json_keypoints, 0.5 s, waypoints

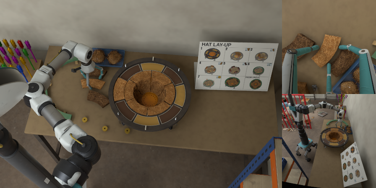R 399 -658 21, 0 0 -100, 44 -90 0, 83, tips 0 -48 199, 41 24 199, -41 24 199. Base. Camera -406 54 1748, 26 -40 -88, -86 -51 -2
{"arm": {"points": [398.9, -657.9, 140.8, 376.1, -611.6, 21.0, 421.4, -703.7, 20.7], "thumb": [0.0, -47.8, 199.1], "index": [41.1, 23.8, 198.9], "middle": [-41.4, 23.9, 199.2]}, "base": [0.0, 0.0, 0.000]}

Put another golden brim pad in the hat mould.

{"arm": {"points": [398.7, -657.6, 131.5, 377.5, -614.3, 11.6, 419.7, -700.3, 11.4], "thumb": [0.0, -42.3, 199.1], "index": [36.6, 21.3, 198.9], "middle": [-36.9, 21.4, 199.2]}}
